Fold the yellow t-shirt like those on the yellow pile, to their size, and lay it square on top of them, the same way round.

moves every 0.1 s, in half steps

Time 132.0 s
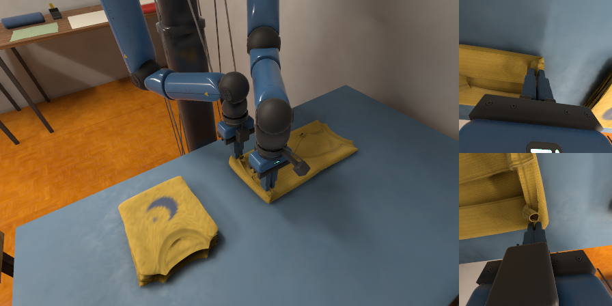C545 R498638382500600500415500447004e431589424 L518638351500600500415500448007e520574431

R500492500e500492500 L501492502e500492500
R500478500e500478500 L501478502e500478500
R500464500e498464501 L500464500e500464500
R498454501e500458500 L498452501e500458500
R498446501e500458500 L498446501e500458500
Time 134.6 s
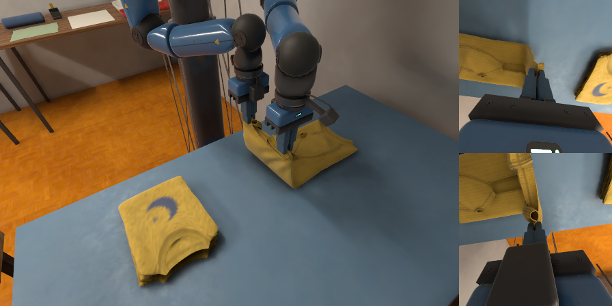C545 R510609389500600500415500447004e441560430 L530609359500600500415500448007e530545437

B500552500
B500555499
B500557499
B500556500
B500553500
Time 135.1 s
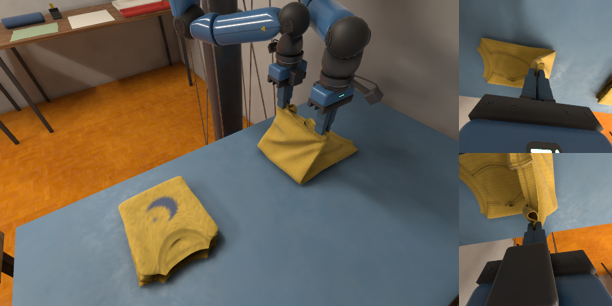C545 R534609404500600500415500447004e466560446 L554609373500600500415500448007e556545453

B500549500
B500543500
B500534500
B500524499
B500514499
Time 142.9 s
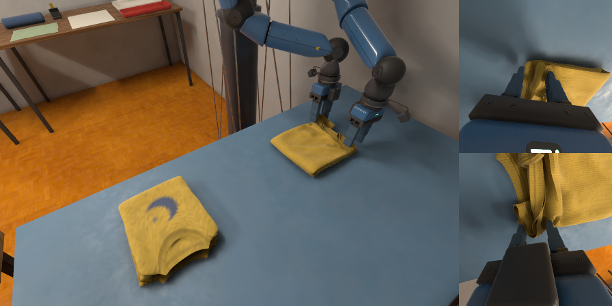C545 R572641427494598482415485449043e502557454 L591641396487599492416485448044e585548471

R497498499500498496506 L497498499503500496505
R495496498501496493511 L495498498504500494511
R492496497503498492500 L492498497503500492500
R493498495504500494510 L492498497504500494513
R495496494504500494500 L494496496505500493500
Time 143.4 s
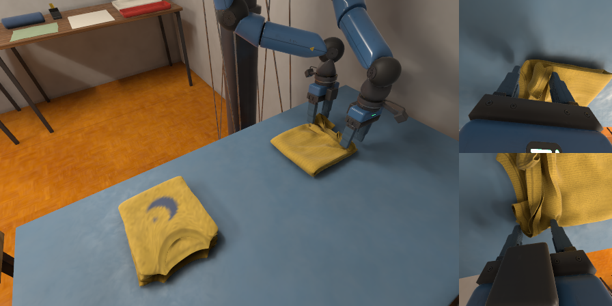C545 R571640427499599484415491448060e498558455 L590641395492600495416490447060e583547469

R494498496504500494500 L495498498505500493500
R497504499504500494500 L497504499504500494500
R500508500504500494500 L498508501504500494500
R500510500505500493500 L501510502504500494500
R498510501504500494496 L500508500504500494496
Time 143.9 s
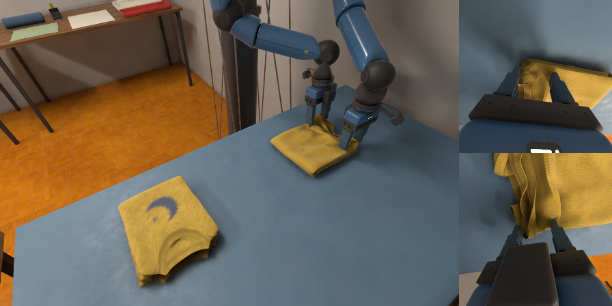C545 R571642426505599488415498447060e495559455 L589642395498600499415498447060e582545465

R504506503503500496500 L505506502
R510502506502500499491 L510502506502500499492
R513500509 L513500509500500500500
R513502509500500500497 L513500509500500500496
R513502507 L512502510
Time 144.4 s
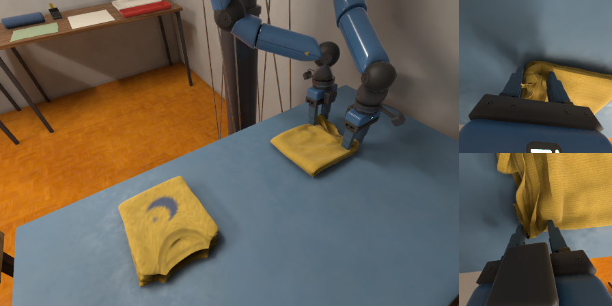C545 R573643428507599489415500448048e496559455 L592643396500600500415500447048e582545466

R513500507500500500496 L511502508500500500496
R513500507 L511502508
R511500508500500500497 L513500507500500500497
R511502508 L513500507
R513502509500500500497 L513502509500500500496
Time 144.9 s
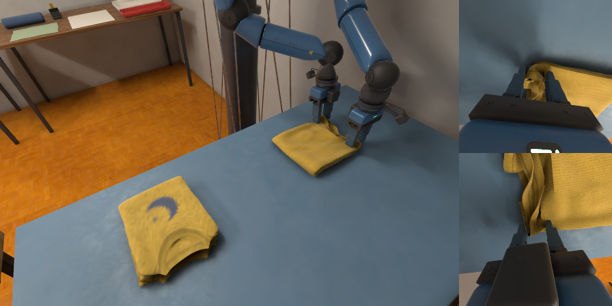C545 R576643430507599489415500448041e499558455 L595643398500600500415500447041e583546468

R515502508 L513502509
R513500509500500500497 L513502509500500500497
R513502509 L513502509
R513502509499500498497 L513502509499500498497
R513502509 L514500506
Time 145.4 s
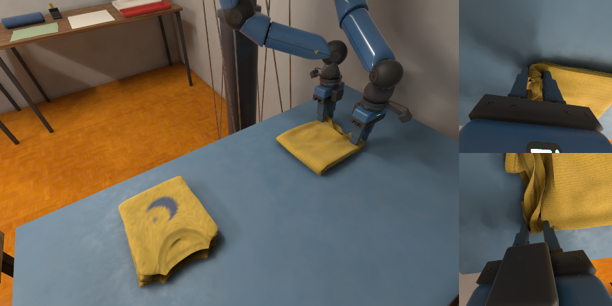C545 R580644432507599489415500448032e503557455 L598644401500600500415500447031e585548470

R513500507496498497497 L513500507500500500500
R509494504494500496500 L510494506
R504488504493500495500 L504488504
R502484504490500494500 L502484504
R501484502490500494500 L503484501
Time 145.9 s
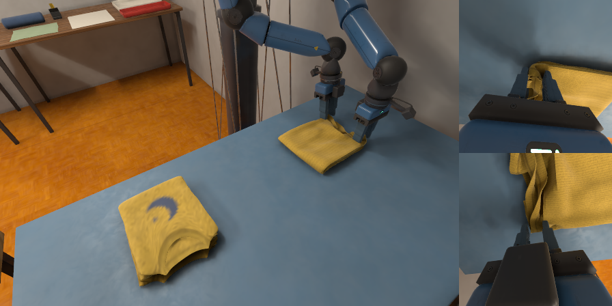C545 R582642433511598483415500447029e501558456 L601642402500600500415500447031e585549473

R501490502 L501490502
R500496500500500500503
R502500499500500500500
R502500499
hold
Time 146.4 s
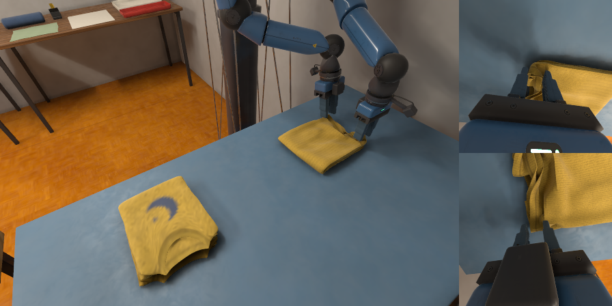C545 R582640433512597481415500447032e500558456 L601641402500600500415500447031e585550474

hold
hold
R498498501497500499500 L500496500500500500503
R500494500496500497503 L500494500502500499504
R501488502496500496500 L501490502
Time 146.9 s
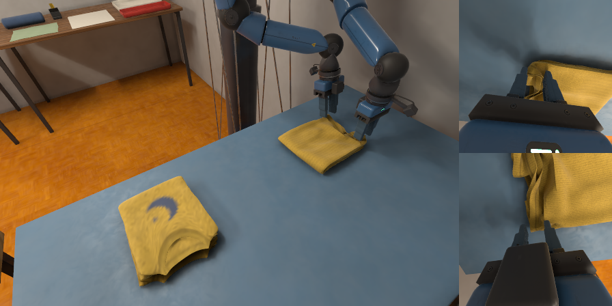C545 R582640433513597479415500447035e499558457 L601640402500600500415500447033e585549474

R500484500495500494500 L500484500501500497504
R497480499496500493500 L500478500501500497500
R497476499499498494504 L497474499503500496500
R496472497499498494500 L496472497503500496500
R494470496500500496500 L494470496502500495504
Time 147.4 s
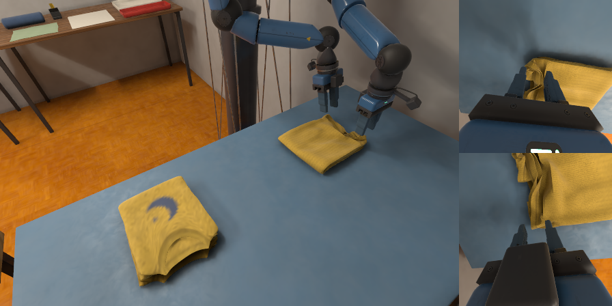C545 R581633433520595477416504446039e493559457 L601633402504600502415504447041e584550475

R491468496503500496500 L493470495504500494500
R487468493504498496503 L490468494504500496500
R486468489507498496500 L486464489504500496500
R483466488510498497500 L483466488504500494503
R479466486511498499500 L481466485504500494500
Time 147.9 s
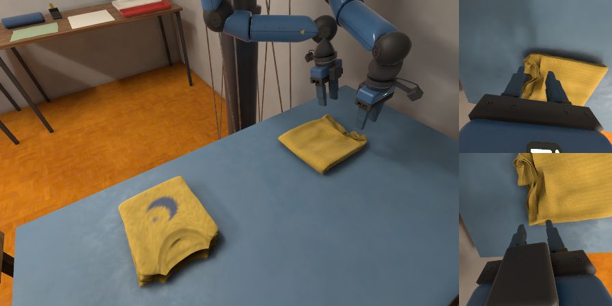C545 R578625431523596483417510446042e487559458 L598625400509600505416510447044e581550474

R476468483512500501504 L477466485504500496500
R473470482513500503500 L476468483504500496500
R472470480514498502500 L475470481502500495504
R471472479514500502500 L472472480502500495500
R470474479513500503504 L472474480503500496500
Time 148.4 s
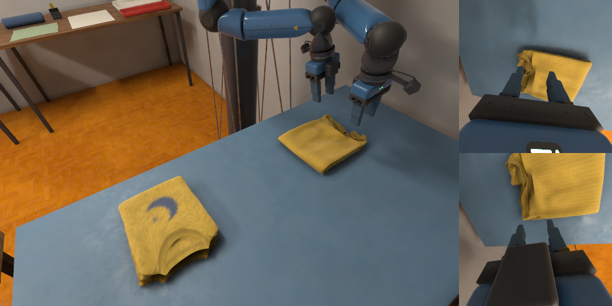C545 R570616425522598496417516447050e484560459 L590616394514599508416516448048e578548469

R472478480510500502500 L474476484504500496500
R475480481510500502500 L476478483503500496504
R476484483510500502500 L479484484501500497500
R479486486507500501503 L482486487501500497500
R487490491505500502500 L487490493
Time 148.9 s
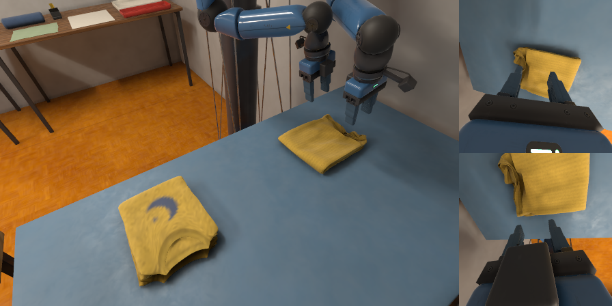C545 R564611421521598504417520448053e483560459 L584611390517598510417519448052e575544464

R492494493 L491494496502500499500
hold
hold
L500500500
hold
hold
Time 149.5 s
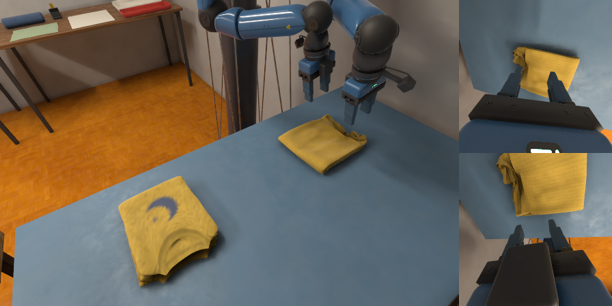C545 R563611420520598505417520449053e483560459 L583611390517598511417520448052e575543463

B500493500
B500480500
B500467500
B500459500
B500456500
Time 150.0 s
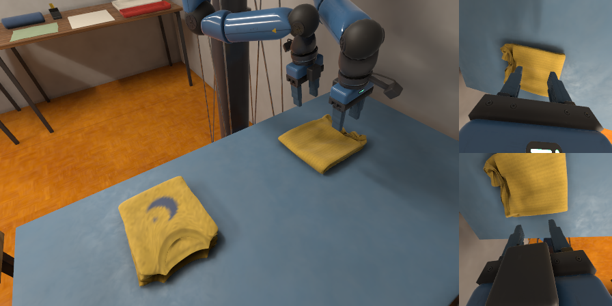C545 R550611412520598505417520448053e473560452 L571611382517598510417520448052e564544456

B500459500
B500467500
B500479501
B500492501
hold
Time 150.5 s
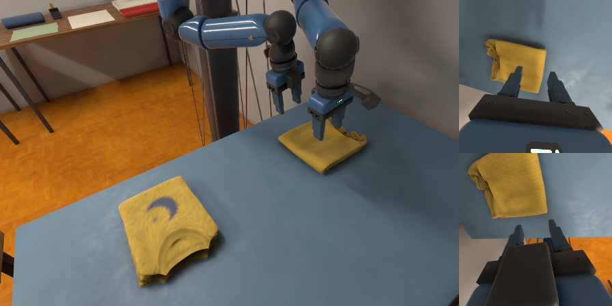C545 R539611405520598505417520448053e459560445 L559611375517598511417521448052e551543448

hold
hold
hold
B500500500
R497504499 L497504499
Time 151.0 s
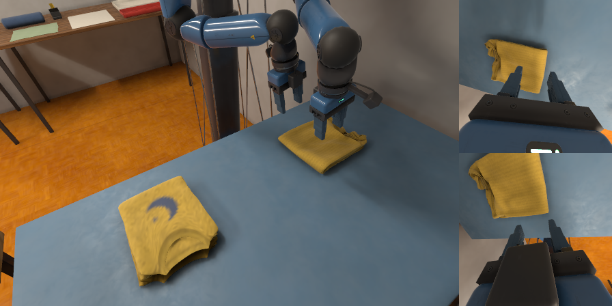C545 R539611406520598505417520448053e460560445 L560611375517598511417520448052e552543449

R503516501e500516500 L503516501e500516500
R504532503e500534500 L504532503e500534500
R503544501e500542500 L504544503e500544500
R500548500e500542500 L500550500e500540500
R499546498e500540500 L497548499e499540498
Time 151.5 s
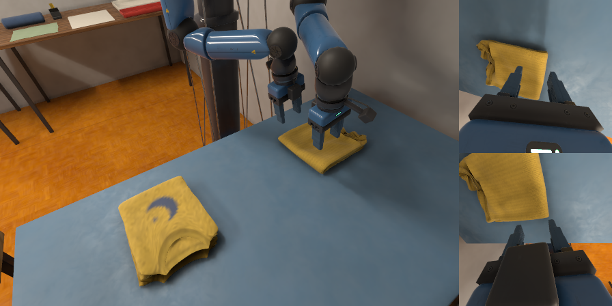C545 R540622406520598505417520448053e460568445 L561622376517598511417520448052e552552449

R497542499e500540500 L496540497e500540500
R498540501e500540500 L500538500e500540500
R501538502e500540500 L501538502e500540500
R501538502e500540500 L501538502e500540500
R500536500e500540500 L500536500e500540500
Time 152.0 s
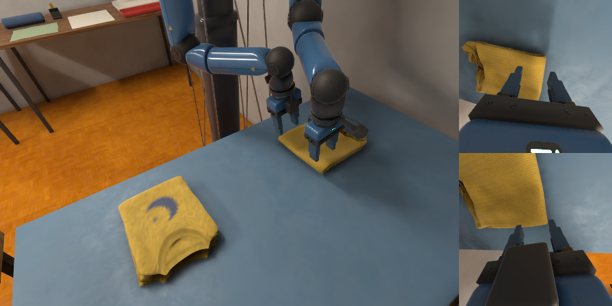C545 R540633406520598505417520448053e460579445 L560633376517598511417520448052e552563449

R500530500e500540500 L500530500e501542502
R500516500e502528499 L500516500e501530502
hold
R500498500
hold
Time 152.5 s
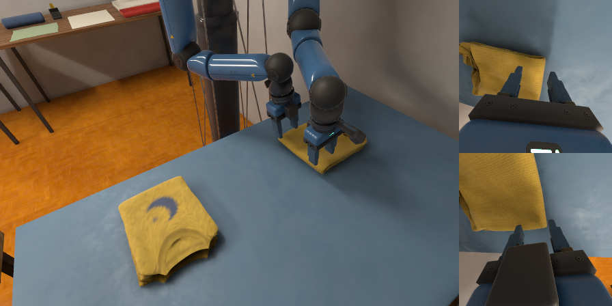C545 R540635406520598505417520448053e460585445 L560636376517598511417520448052e552568449

hold
R500504500 L500504500500500500504
R499508498 L500506500500500500506
R497512499 L500510500
R497514499502500499503 L500516500500500500508
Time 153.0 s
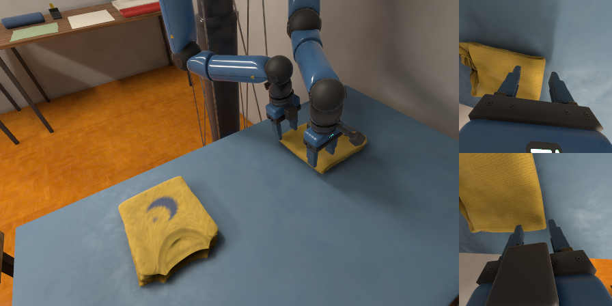C545 R539638406520598506417520448053e460584445 L560637376517598511417520448060e552568449

R499518498 L500520500
R499522498499500498500 L500522500
R499522498499500498500 L502522499
R496522497 L500520500500500500505
R496518497501500497500 L500518500
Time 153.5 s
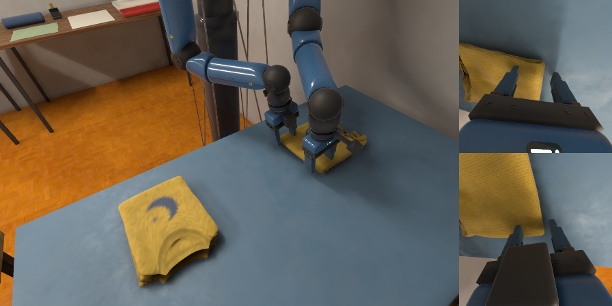C545 R539643405521598506417521448056e460584445 L561643376517598511417520448065e552567447

R497516499 L499516498
R499512498 L502512499
R499508498 L500508500
R497504499502500499497 L499504498501500497500
L497502499503500496494
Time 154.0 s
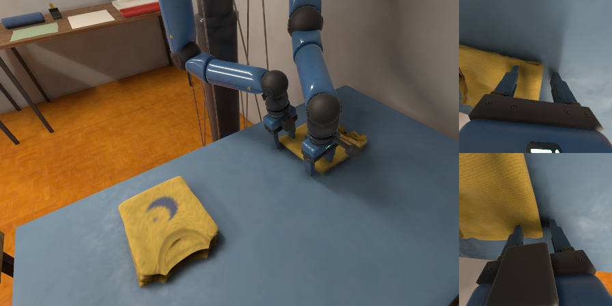C545 R539646405522597507417523449056e459584445 L561646375518598512417522448065e551566445

R497500499501500497500 L495500498
R496500497501500497500 L495498498501500497489
R496500497503500496495 L496498497501500497500
R496500497503500496492 L496500497503500496485
R497500499 L495500498503500496500
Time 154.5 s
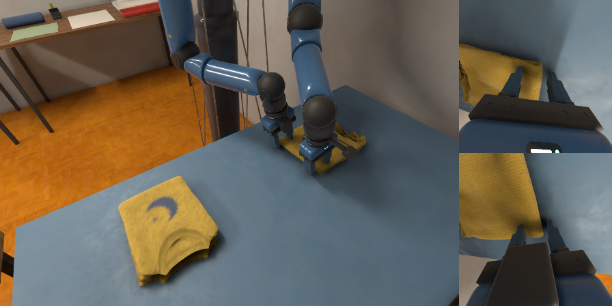C545 R538646404525596509418526449045e458584446 L559646375521597514418525449050e550564443

R497498499501500497497 L494498496503500496496
R496498500503500496500 L496500497503500496500
R495500498503500496497 L496500497503500496496
R496500497503500496500 L495498498502500495500
R497500499503500496497 L496498497502500495496
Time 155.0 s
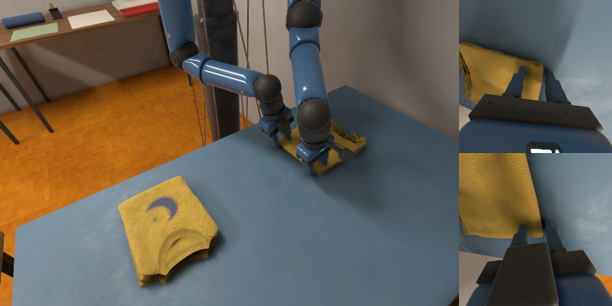C545 R537646404528595511419530450036e458584447 L558646374525596516419530449039e549561439

R497500499503500496500 L496500497504500494500
R496500497502500495496 L495500498504500496496
R496500497502500495500 L495500498504500494500
R499498498503500496500 L496500497504500494500
R499498498501500497500
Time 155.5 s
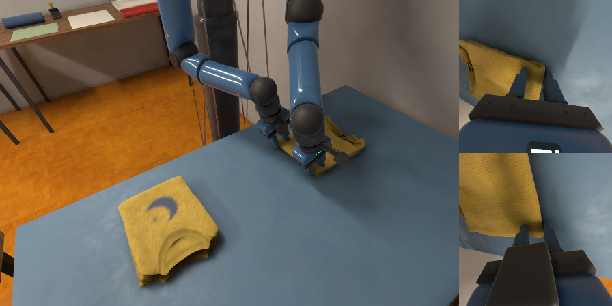C545 R536646403532594513420534450033e457584447 L557646373530593519421536450035e546554433

L499498498
hold
hold
hold
R500500500500500500497 L500500500500500500496
R500502500502500499494 L500502500500500500492
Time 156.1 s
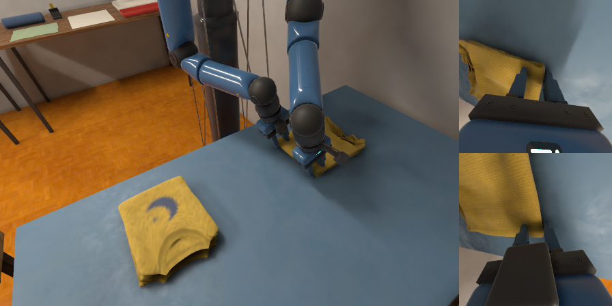C545 R536646403532594513420534450033e457584448 L557646373530593519421536450035e546554432

hold
R498500501500500500497 L498500501501500497490
R498500501500500500500 L498500501
R498502501501500497496 L499502498500500500495
L499502498500500500500
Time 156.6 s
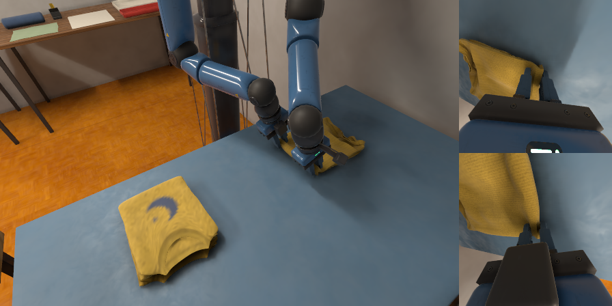C545 R536646403534593514421536451020e457584448 L557646373531593520421537450021e545551430

R499502498502500499497 L500500500500500500497
L500502500
R500502500502500499491 L500502500502500499491e496462475
R501502502500500500491 L500500500501500497491e496472478
R500502500500500500495 L500502500500500500494e499502503
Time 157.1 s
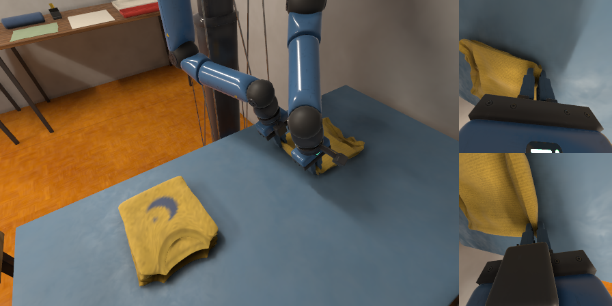C545 R536646403534593515421537451011e457585448 L557646373532593520422538451011e545546426

R500502500500500500495 L501504502500500500494
R501504502500500500495 L501502502500500500494
R501504502500500500495
R498502501500500500495
R498502501 L500502500501500502495
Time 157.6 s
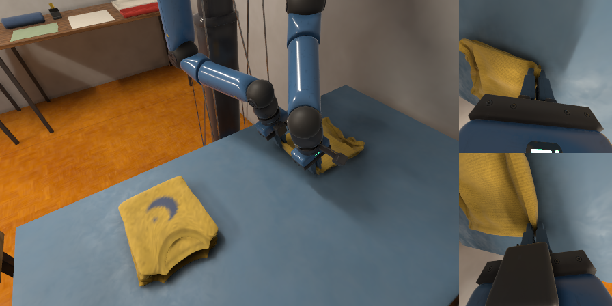C545 R536646403535593514421538451008e457584448 L557646373532593520422538451009e545547427

L500504500499500503495e501508506
L500504500498500501495e502510508
Le500506504
hold
hold
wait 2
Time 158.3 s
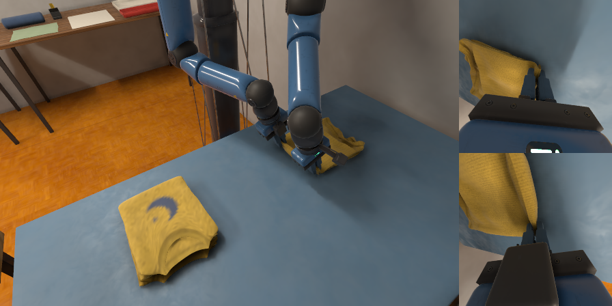C545 R536646403535592514421538451008e456584448 L557646373532593520422538451009e545547428

R500500500 L500500500e500498500
R500488500e502488499 L500488500e500488500
R500472500e500472500 L500472500e501474502
R500458500e500460500 L500458500e500472509
R501448502e500456500 L498446501e502490526
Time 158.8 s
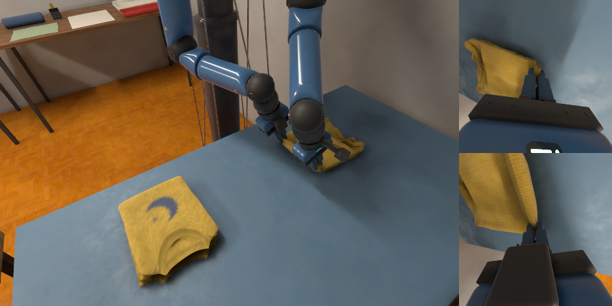C545 R536640403535593515421537451008e457579448 L557641373531593520421537451008e545543428

R499446503e500458500 L499446503e502490526
R499452503e500458500 L502452504e502472513
R500456500e500458500 L501456502e500458500
R502460499e502458499 L500458500e500454496
R499460498e502458499 L499458498e499454498
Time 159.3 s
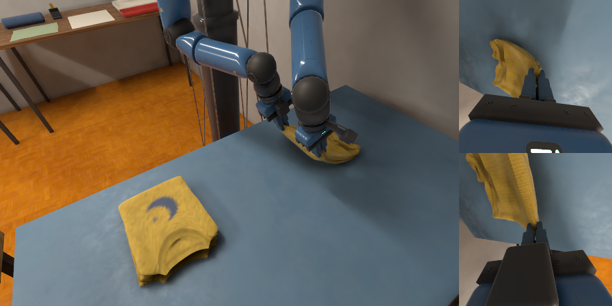C545 R536628403535593514421537451008e456567448 L557628373531593520421537450008e545535432

R500460500e500458500 L500460500e500452496
R500466500e502458499 L501468502e497424472
R500482500e502472499 L501482502e496432470
Le498474487
hold
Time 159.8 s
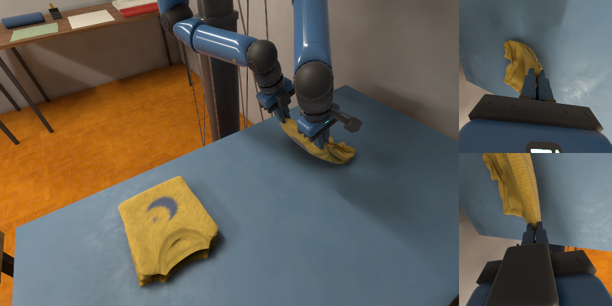C545 R536621403535593515421537451008e457558448 L557621373532593520421537451008e545522428

R500498500
hold
hold
hold
R499496503 L500496500e501516511
R500494500498500501500 L498492501
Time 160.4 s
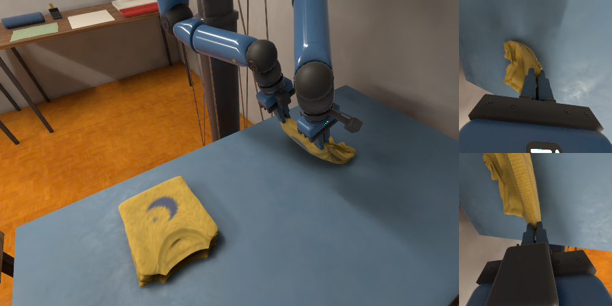C545 R536621403535593514421537451008e456558448 L557621373531593520421537450008e545523429

R500490500 L498490501499500503500
R498486501497500504500 L500486500
R498482501496500504500 L500482500497500504500
R497478499496500504500 L497476499497500504500
R497472499496500504500 L498472501498500505500
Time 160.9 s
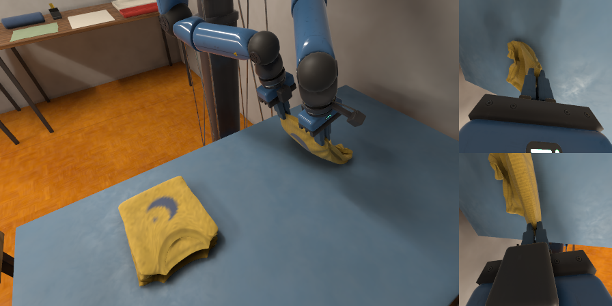C545 R536617403532594512420534450008e456558448 L556617373529594518420534450008e546532437

R497470499494498505500 L497470499496500506500
R497468499494498505500 L497470499495500507500
R499466498494500505500 L497466499495500507500
R497464499492500506500 L497464499497500508500
R496462497492500506500 L497462499497500508500
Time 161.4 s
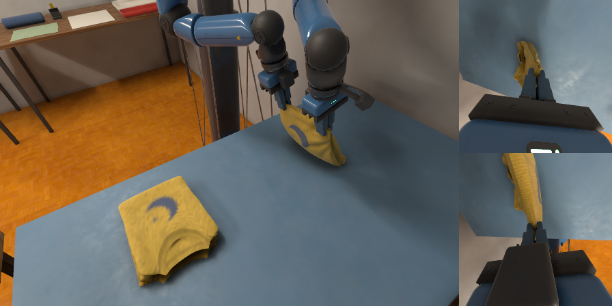C545 R535607402527596505419526448008e456558448 L556607373522597514418526449008e548538443

R496462497492500506500 L496460497496500509500
R497460499492500506500 L497460499496500509500
R496460497490500507500 L499462498496500509500
R497460495490498507500 L500460496493498508500
R496460493491496509500 L500460496493494508500
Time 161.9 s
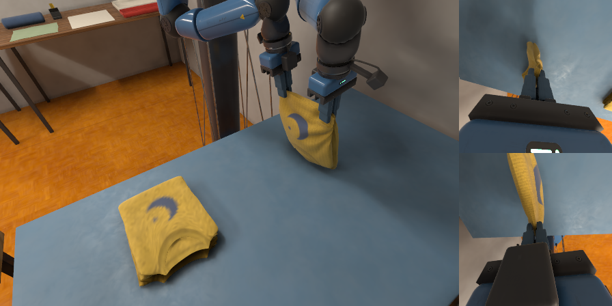C545 R534597401522598497418516446008e457558447 L555596372514599509417516447008e550541446

R496460488491492509500 L504462496495490507500
R496462482490488507500 L510462493495486507500
R494464479490484507500 L512464492493484508500
R495466476491480509500 L513466491492480506500
R496468473491478509500 L513468491493478504500
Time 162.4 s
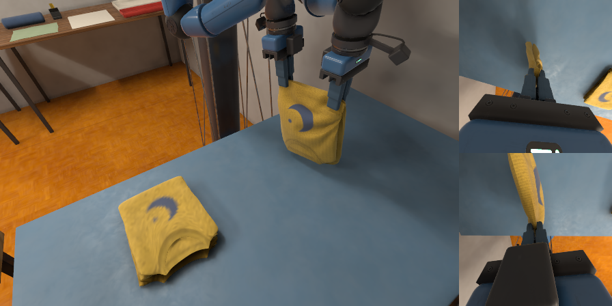C545 R533587397516598491423507436008e462558443 L557587370507600504423508437008e553541447

R497470468488476508500 L517470489493476504500
R496474466490474507500 L518472491491472504500
R497478463491472509500 L519476493491470504500
R498480461491470509500 L521482492492470502500
R501484457492470506500 L521486492494468501500
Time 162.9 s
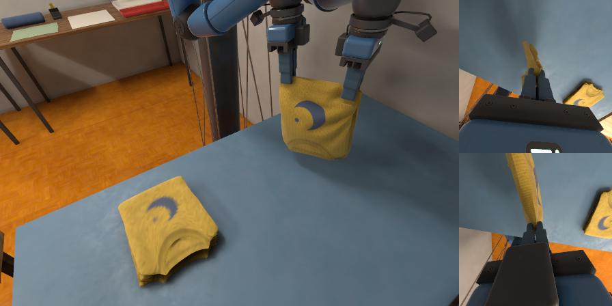C545 R532580388511598486441495419007e468558438 L562580368503600498441500419008e556541446

R503490456494468505500 L521490492494466501500
R503494456495466507500 L521494492494464501500
R504496453495464507500 L520496495496464500500
R505498453496464506500 L520498495496464500500
R509498451496464506500 L520500495494464501500
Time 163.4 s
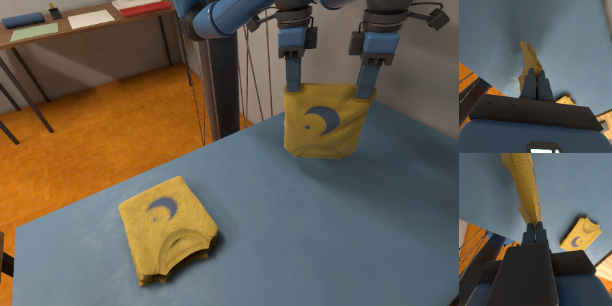C545 R533578374510598485473488404007e474556432 L568578365504600493474495404008e558540446

R509498451496464506500 L517500494494464501500
R510500453496464504500 L513498496496464500500
R512500453496466504500 L512498496496464500500
R512498453496466504500 L512500496494466501500
R513498455496466506500 L509500496494468501500
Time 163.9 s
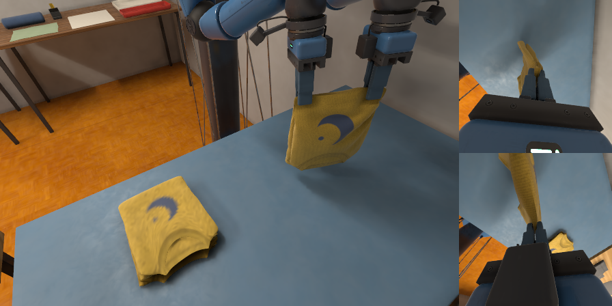C545 R536578361510598485507484402007e480554423 L572578364506599490507489401008e559541447

R514498457496468506500 L509498496494468501500
R515498459496470504500 L507498496495468503500
R515498463497472504500 L507500496495470503500
R514498466497474504500 L504500496496474502500
R513500469497476504500 L503498496496476502500
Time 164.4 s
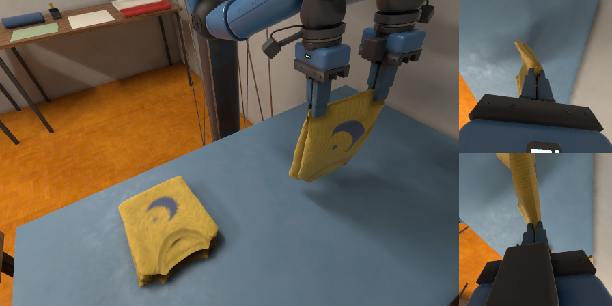C545 R540578350509598485535483408007e486550415 L574578363508599487535485408007e559541447

R513500471497478504500 L501498497496478500500
R511498477497482504500 L501500497496482500500
R508498480498484501500 L501498497496484502500
R508498485498488501500 L501498497496488502500
R506498490499492503500 L501498497498492501500
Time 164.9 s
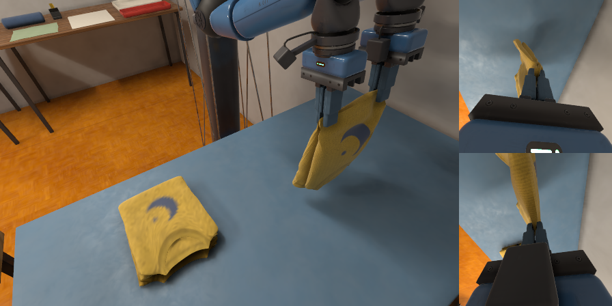C545 R543578343510598485550482415007e489547410 L574578362509598485550482415007e559541447

R504498494498494501500 L500500500500494500500
hold
hold
hold
hold
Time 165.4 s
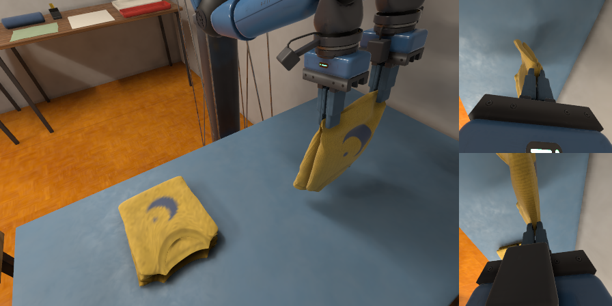C545 R544578342510598485552482416007e489546410 L574578361510598485552482416007e559541447

hold
hold
hold
hold
hold
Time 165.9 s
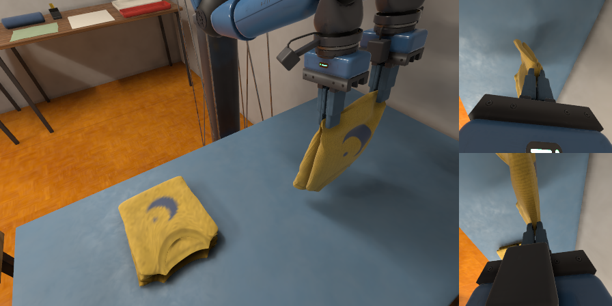C545 R544578342510598485552482416007e489546410 L574578361510598485552482416007e559541447

hold
hold
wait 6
B500499500
B500495500
B500488500
